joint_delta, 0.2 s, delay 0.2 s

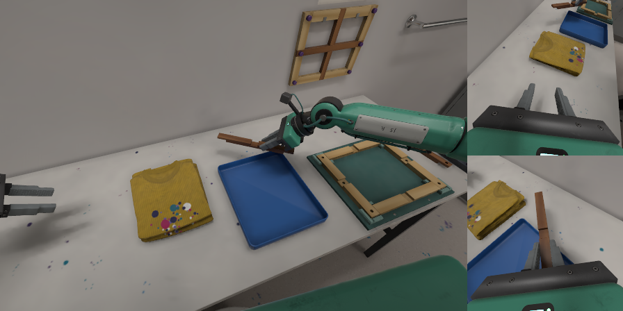R joints 78 65 -88 111 -84 41 -21, 594 -228 105, 35 60 -72, 87 -50 0, 21. L joints 48 88 -56 118 123 -50 125, 487 346 143, 27 -68 -68, -93 -37 1, 43. Torso joints 580. Base. Camera 132 -18 572, 67 -15 -72, -22 -97 0

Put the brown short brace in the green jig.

R473648505572440460589479 L500499500500499500501500 B500500500
